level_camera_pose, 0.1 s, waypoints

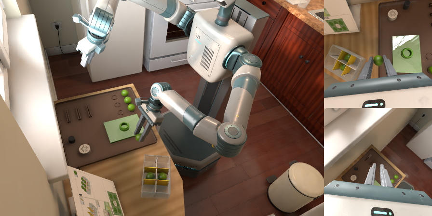R -254 677 814, -37 90 22, 50 -1 86, 17. L -4 938 629, -30 91 -28, -53 8 85, 37. Base. Camera 1041, 8 75 65, 99 -11 0
R437669453463590522550499586017 L499735407470591472447508585037 B500500500

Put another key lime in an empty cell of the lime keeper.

R436669453 L512735384471593476438501578035
